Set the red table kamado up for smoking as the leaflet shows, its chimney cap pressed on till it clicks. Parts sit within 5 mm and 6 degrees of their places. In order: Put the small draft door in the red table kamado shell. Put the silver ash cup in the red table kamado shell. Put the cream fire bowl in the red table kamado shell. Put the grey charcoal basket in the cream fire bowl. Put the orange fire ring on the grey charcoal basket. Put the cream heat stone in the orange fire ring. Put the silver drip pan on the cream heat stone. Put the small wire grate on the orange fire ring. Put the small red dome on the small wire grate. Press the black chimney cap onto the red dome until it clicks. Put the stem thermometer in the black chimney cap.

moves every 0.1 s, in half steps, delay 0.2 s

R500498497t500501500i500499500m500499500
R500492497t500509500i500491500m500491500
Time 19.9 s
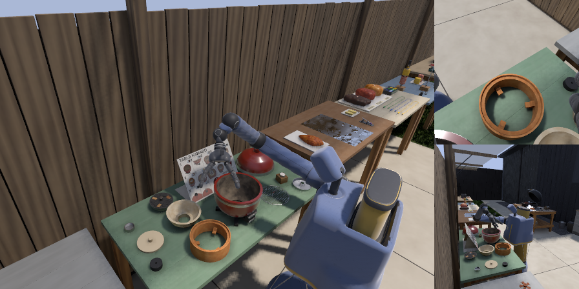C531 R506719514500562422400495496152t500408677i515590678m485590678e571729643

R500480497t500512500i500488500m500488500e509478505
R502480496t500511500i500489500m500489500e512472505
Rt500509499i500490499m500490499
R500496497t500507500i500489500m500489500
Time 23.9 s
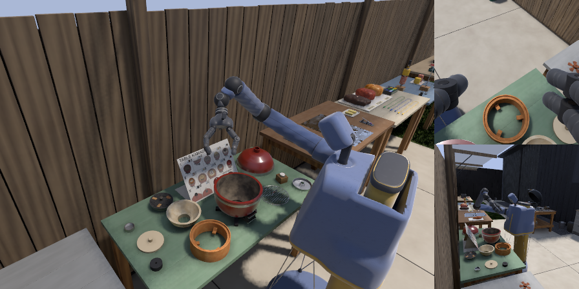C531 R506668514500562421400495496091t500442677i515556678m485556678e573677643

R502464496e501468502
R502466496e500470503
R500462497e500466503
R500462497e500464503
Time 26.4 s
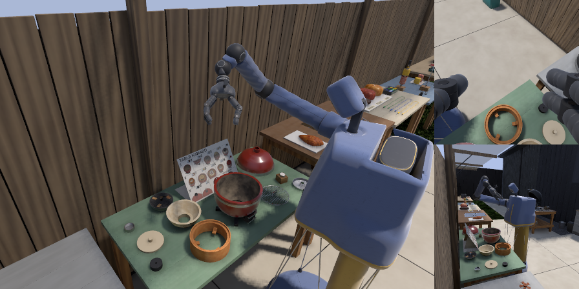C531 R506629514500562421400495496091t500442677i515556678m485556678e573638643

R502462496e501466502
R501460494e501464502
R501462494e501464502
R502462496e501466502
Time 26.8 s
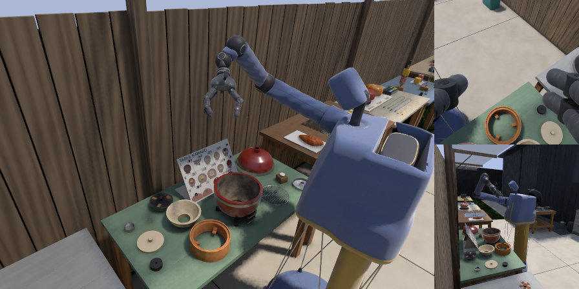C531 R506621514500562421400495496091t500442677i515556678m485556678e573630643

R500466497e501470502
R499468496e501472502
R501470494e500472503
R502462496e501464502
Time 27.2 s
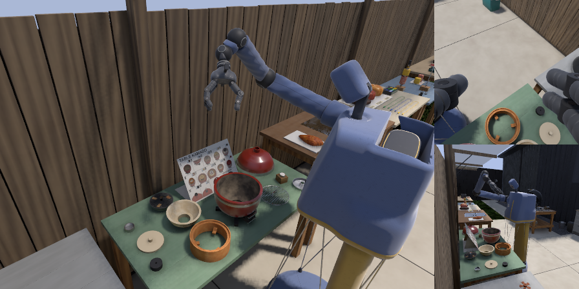C531 R506613514500562421400495496091t500442677i515556678m485556678e573622643

R502462496e503464503
R502464496e501466502
R499462496e501466502
R499464496e501468502
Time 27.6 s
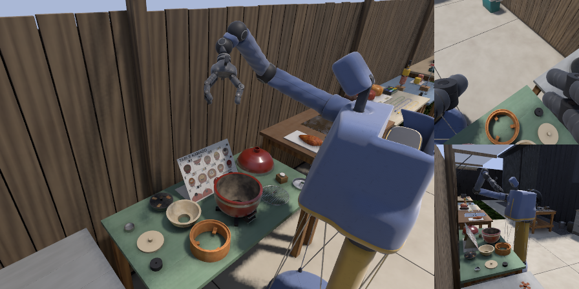C531 R506606514500562422400495496091t500442677i515556678m485556678e573615643

R502466496e501470502
R502468496e500472503
R501462494e500464503
R501458494e501460502
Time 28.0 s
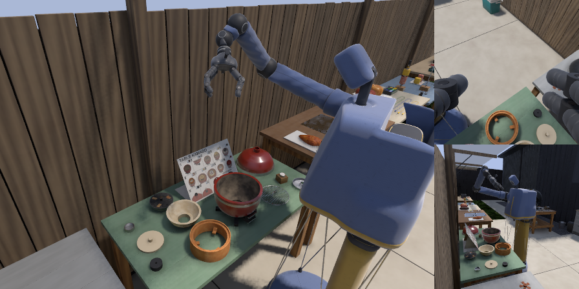C531 R506598514500562421400495496091t500442677i515556678m485556678e573607643

R502464496e503464503
R502472496e501472504
R499480496e501482504
hold
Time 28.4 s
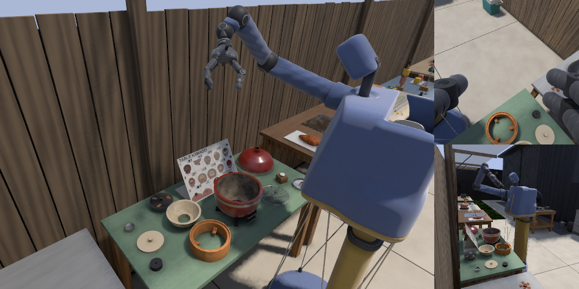C531 R506591514500562422400495496091t500442677i515556678m485556678e573599643

hold
R502496496
hold
hold
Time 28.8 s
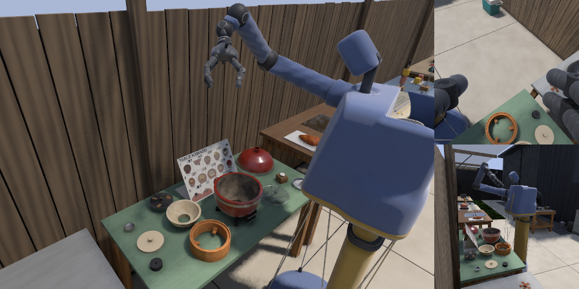C531 R506590514500562421400495496091t500442677i515556678m485556678e573598643

hold
B499502499
B498508498
B497514496
B495520494
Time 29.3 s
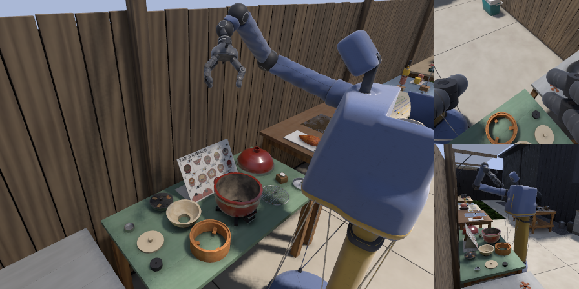C531 R506590514500562421400495496091t500442677i515556678m485556678e572598642

B494527492
B493533490
B491539488
R500498497 B490544487
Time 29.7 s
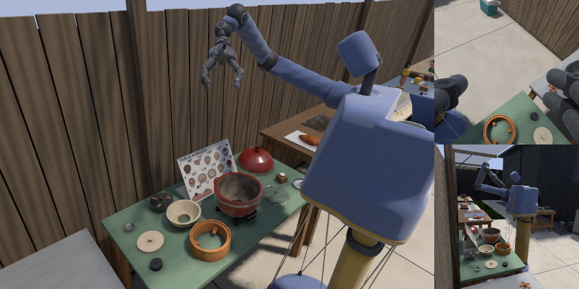C531 R502590507498562421400495498091t500442677i515556678m485556678e571598633

B489548486
B488553484
B487558483
B486561482
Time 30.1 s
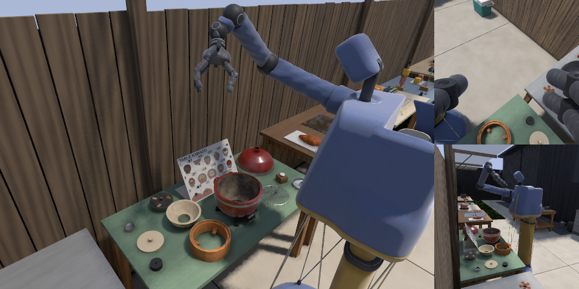C531 R494590495495562422400495502091t500442677i515556678m485556678e568598617

B486564481
B486567480
B485568480
B484569479
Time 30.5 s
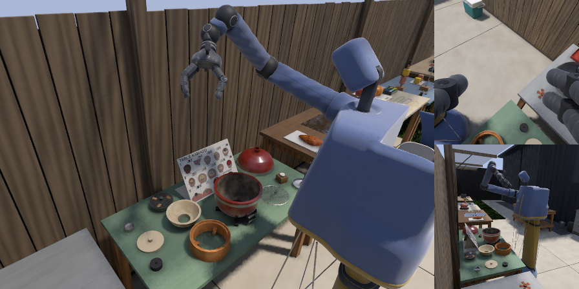C531 R484590480491562422400495507091t500442677i515556678m485556678e564598601

B484570479
B485570479
B485569479
B485568480
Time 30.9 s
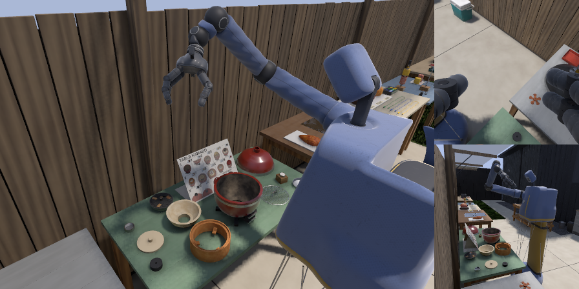C531 R469590461486562423401495514091t500442677i515556678m485556678e557598573

B485567481
B486565481
B487561482
B487557483
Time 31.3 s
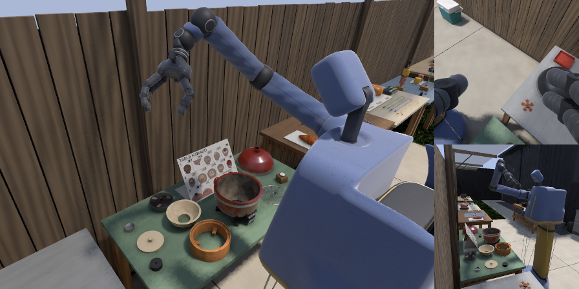C531 R453590445481562424402495520091t500442677i515556678m485556678e549598552

B488553484
B489549485
B490544487
B491539488
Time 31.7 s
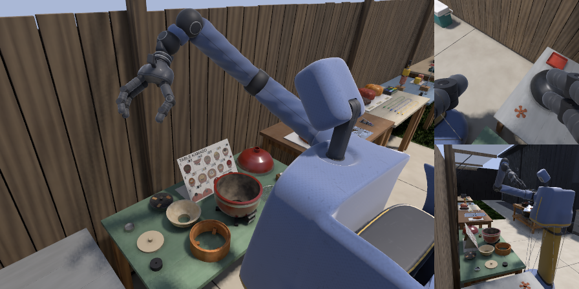C531 R440590432477562425403495525091t500442677i515556678m485556678e541598535

B492534490
B494527492
B495521494
B496515495
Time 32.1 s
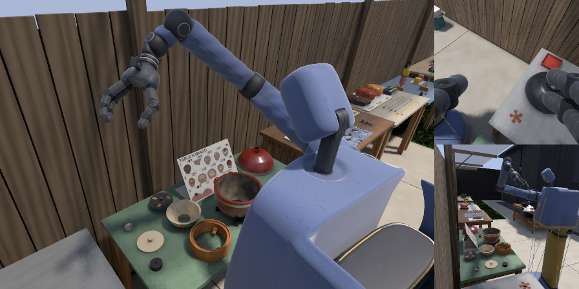C531 R432590425475562426404495528091t500442677i515556678m485556678e537598526

B498509497
hold
hold
hold
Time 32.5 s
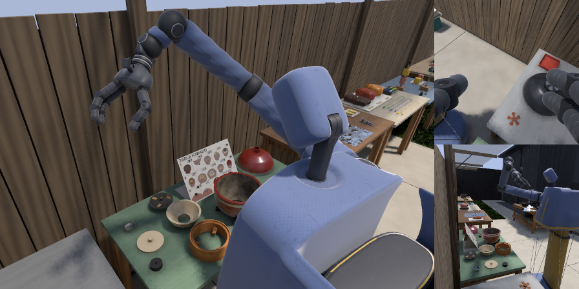C531 R428590421474562426405495530091t500442677i515556678m485556678e535598521

hold
R496502498
R494506505503502500500
R494510515503506500500
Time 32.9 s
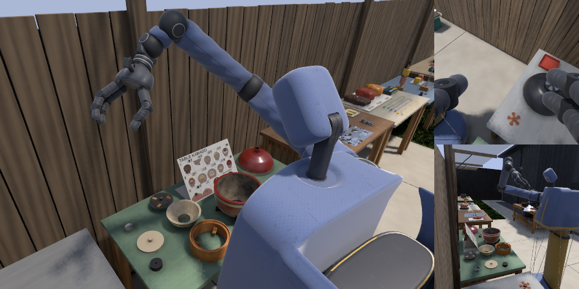C531 R428590422473562426405495530091t500442677i515556678m485556678e535598521

R493512523501506502500
R493516532501508502500e527504514
R493520539503510500500
R494524546506510501500
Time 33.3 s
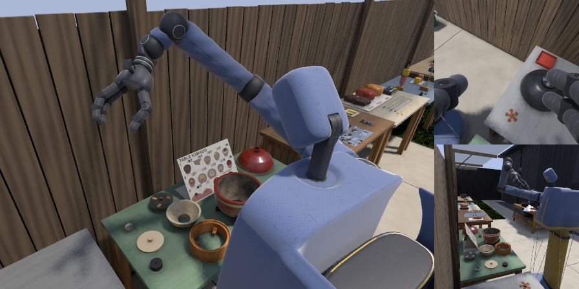C531 R427593427470562428406494533091t500442677i515556678m485556678e539599524

R491530552506512501500e535510518
R490534560506514501500e542510520
R493536568507514502500e549510522
R495538576507516502500e552512522
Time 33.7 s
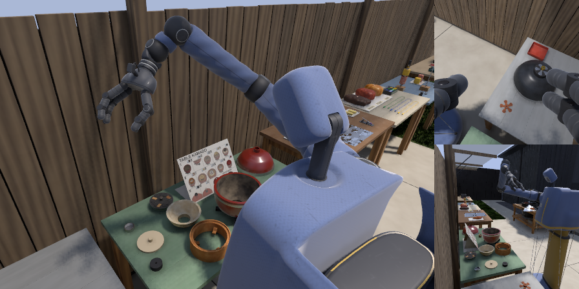C531 R425599439464564433409492541091t500442677i515556678m485556678e546601527

R500544582507518499500e555514523
R502548588508520501500e562510522
R505554594508520501500e567512522
R510556600508520501500e565514519
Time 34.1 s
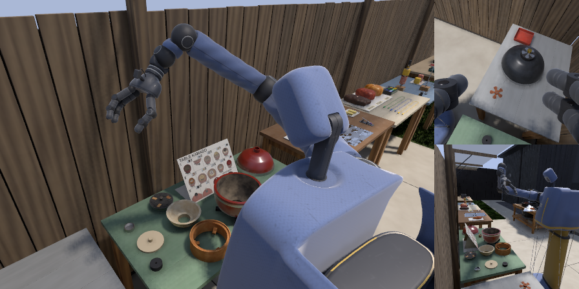C531 R424609457456567440415490552091t500442677i515556678m485556678e558603532

R515558604510522500500e566514518
R522562609512522498500e568516517
R529564611512522498500e575516516
R534568614510524497500e579518515
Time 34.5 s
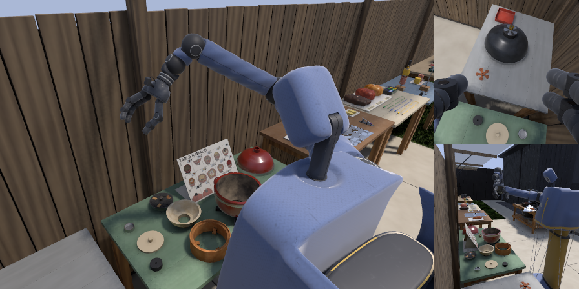C531 R427622481447570452424486563091t500442677i515556678m485556678e573606536

R542570618510524497500e583518513
R551572619510522497500e583520510
R558574618512524496500e583520507
R564576616512524496500e582516503
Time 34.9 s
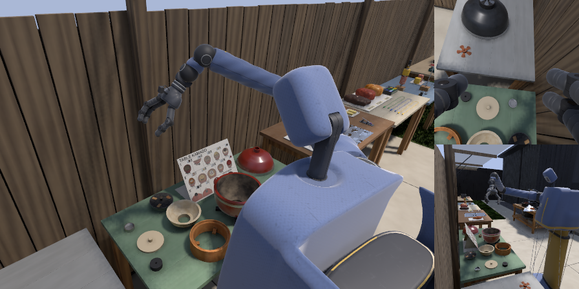C531 R435638508442574467435482574091t500442677i515556678m485556678e591610539

R571576612512524496500e585518500
R580576610512524493500e584520498
R587576607512522493500e581520495
R590574604512522493500e579518492
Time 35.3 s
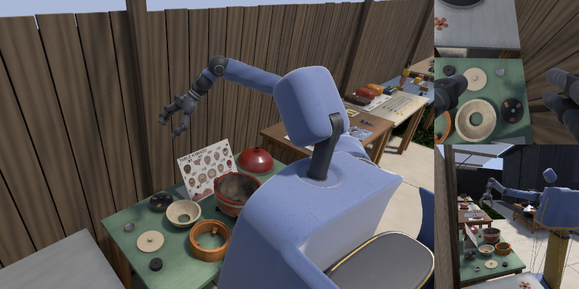C531 R450655536440578484449478583091t500442677i515556678m485556678e609614539

R598572601511522491500e581510488
R604572596512522490500e577512486
R607566590512520490500e575514485
R612562587511520488500e574510483
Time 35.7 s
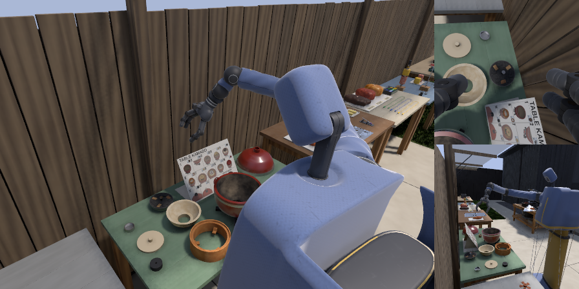C531 R471673560443582499461474589091t500442677i515556678m485556678e627617537

R615560581511518488500e570512481
R616554576511518488500e569512480
R617552570511516488500e565506478
R616548563508516488500e562508478
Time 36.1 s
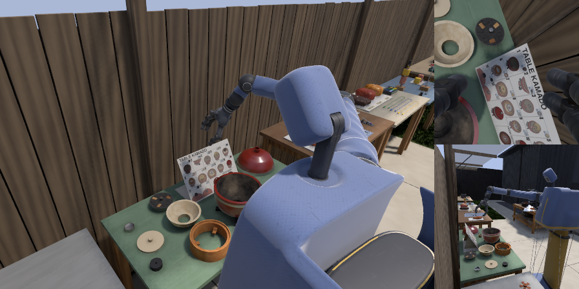C531 R497687580450586513472469591091t500442677i515556678m485556678e644619532

R612542555508514488500e555508478
R607538549508514488500e552504478
R603536540507512489500e543506480
R596532535507510489500e545508479
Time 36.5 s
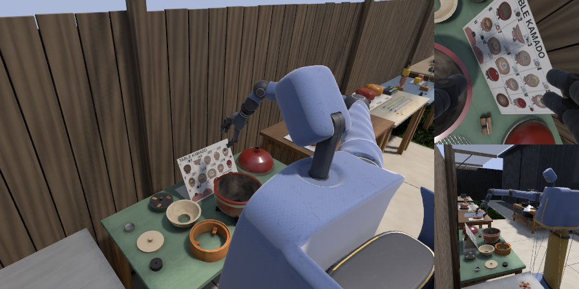C531 R522698594459588524480466592091t500442677i515556678m485556678e657620527

R588528529507510489500e539508481
R581524524505510491500e534506482
R572522519504508492500e529506484
R563520513504506492500e521504488
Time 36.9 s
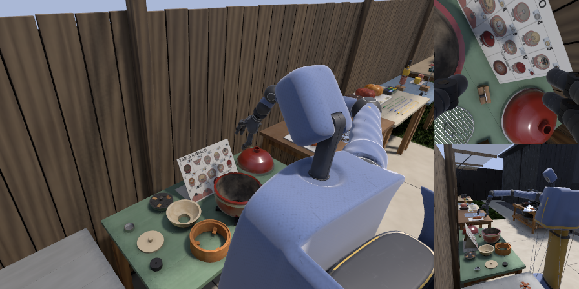C531 R544706603468590531484463592091t500442677i515556678m485556678e666620523

R551512512502506493500
R540508508502504496500
R529506504502502496500
R518502500
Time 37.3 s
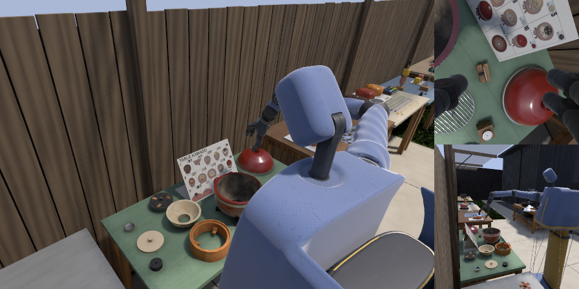C531 R557710607474590533487462592091t500442677i515556678m485556678e671621520

R506498498502502499500
R500498497
hold
hold
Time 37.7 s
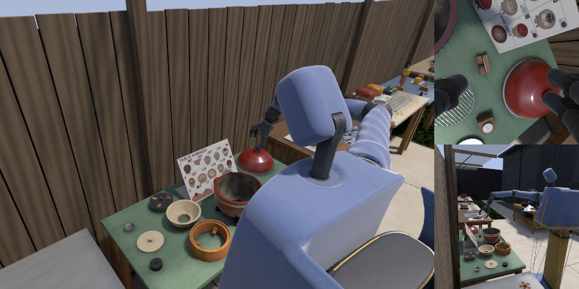C531 R561712608475590535487462591091t500442677i515556678m485556678e672622519

hold
hold
R499494496
R499492496
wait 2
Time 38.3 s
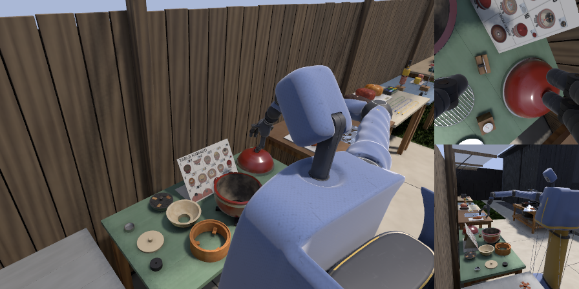C531 R561711608475590535487461591091t500442677i515556678m485556678e672622519

hold
R499518498500498500500t500507500i500492500m500492500
R499542498502496499500t500511500i500488500m500488500
R501566502503492497500e494520505
R504582502503490497500t500511500i500488500m500488500e494524502
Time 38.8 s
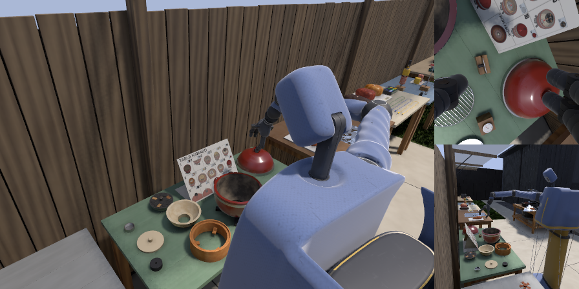C531 R561714608475591534486462591085t500445677i515553678m485553678e672623519

R504592502503490497500t500512500i500488500m500488500e491532505
R504598502505490496500t500512500i500488500m500488500e489534506
R504600502506490498500t500513500i500487500m500487500e485538507
R503600500506490498500t500513500i500487500m500487500e485536507
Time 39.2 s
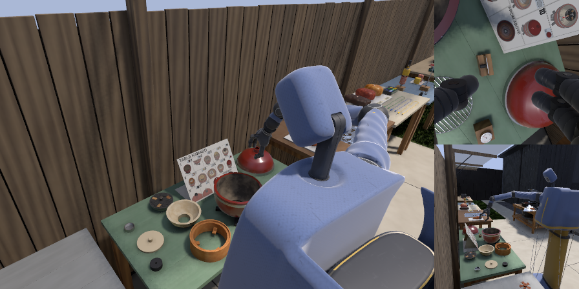C531 R561734609475591534479460589056t500460677i515538678m485538678e670629521

R504600502505490496500t500513500i500487500m500487500
R504596502503490497500t500503499i500498499m500498499
R504592502504490499500t500509497i500493498m500493498
R504582502506490498500t500503499i500498499m500498499e478536508
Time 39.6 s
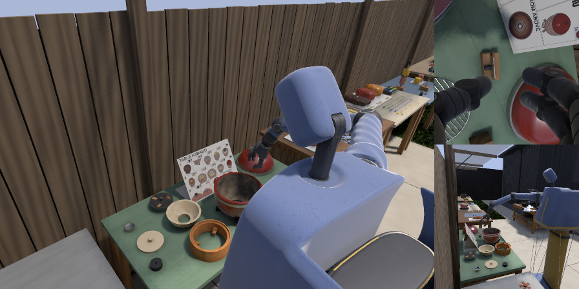C531 R562756610475590535471459586026t500475677i515524679m485524679e666637522

R503564500504492499500t500509498i500493499m500493499e476530509
R502542499503496500500t500513496i500490497m500490497e484522505
R500520497t500500501i500499501m500499501
Rt500500501i500499500m500499500
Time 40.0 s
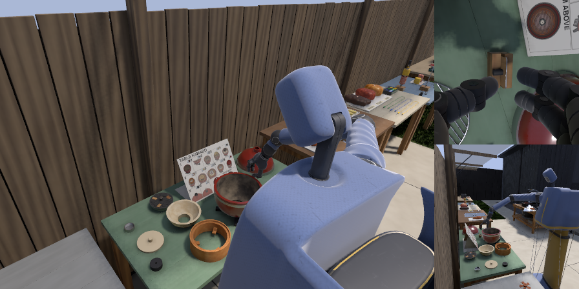C531 R562772612474590535465457583018t500480675i515520677m485520677e663641524

R500496497502500499500t500504499i500496499m500496499
Rt500500501i500500501m500500501
Rt500496502i500502502m500502502
R499496498t500495502i500504502m500504502
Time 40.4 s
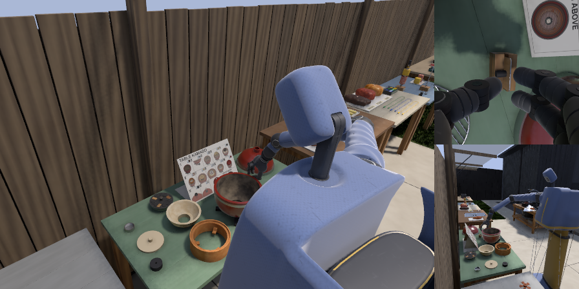C531 R563775611474590536465457583006t500486674i515515676m485515676e662643524

R494500502495500497500t500496501i500502501m500502501
R491506508488500492500
R486512514483498485500
R484516518478498482500
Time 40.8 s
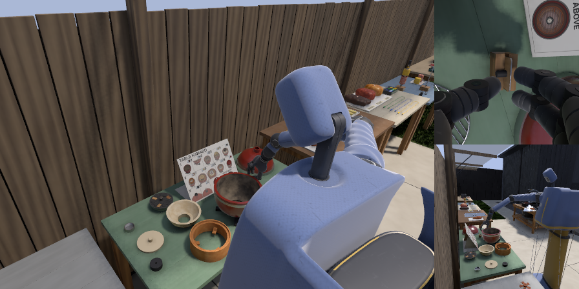C531 R562776612476591533464460584014t500481676i515518678m485518678e657643526

R481518521474500480500
R480518519474500477500
R483518517477500478500
R485518513480500482500
